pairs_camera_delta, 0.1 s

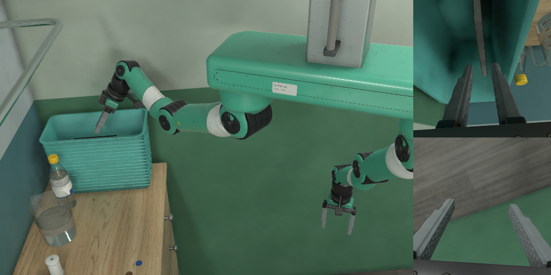R 463 321 1595, 6 83 56, -91 -19 37, 80. L -369 -34 1525, -50 73 47, 4 56 -83, 26. Base. Camera 1858, -6 -83 -56

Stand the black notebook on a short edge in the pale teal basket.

R: position x=+0 y=+0 z=+0 | L: position x=+13 y=-48 z=-32 rotation rx=-0.4 ry=+0.2 rz=-0.3 grip=+22 | base forward=+0 left=+0 turn_left=+0.0
